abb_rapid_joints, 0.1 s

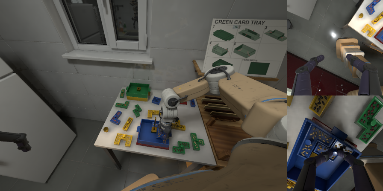R joints 78 40 -112 108 -64 -18 -20, 306 -276 859, -1 0 -100, -100 7 1, 9, tips 0 -13 146, 0 12 146. L joints 130 38 -107 116 -84 31 -104, 340 264 1166, 0 0 -100, 0 -100 0, 59, tips 0 38 146, 0 -38 146. Torso joints 604. Base. Head -26 43. Camera 92 -36 1479, 66 -32 -68, -44 -90 0
T_ROB_R: MoveAbsJ [77.9,39.6,-112.4,108.3,-64.0,-18.0,-19.7], vmax, fine, tool0;
T_ROB_R: g_MoveTo 8.5;
T_ROB_R: Set_thumb [0.0,-13.1,145.5];
T_ROB_R: Set_index [0.0,12.0,146.2];
T_ROB_L: MoveAbsJ [129.6,37.7,-107.2,116.3,-83.7,30.7,-104.4], vmax, fine, tool0;
T_ROB_L: g_MoveTo 59.4;
T_ROB_L: Set_thumb [0.0,38.5,145.7];
T_ROB_L: Set_index [0.0,-37.5,146.4];
Set_torso [604.1];
Set_base [0.0,0.0,0.0];
Set_head [-25.8,43.0];

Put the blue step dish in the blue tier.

T_ROB_R: MoveAbsJ [77.9,39.7,-112.4,108.5,-64.0,-18.1,-19.6], vmax, fine, tool0;
T_ROB_R: g_MoveTo 0.0;
T_ROB_R: Set_thumb [0.0,-5.1,142.5];
T_ROB_R: Set_index [0.0,1.0,141.2];
T_ROB_L: g_MoveTo 59.8;
T_ROB_L: Set_thumb [0.0,38.7,145.8];
T_ROB_L: Set_index [0.0,-37.6,146.5];
Set_base [-0.1,0.0,0.0];
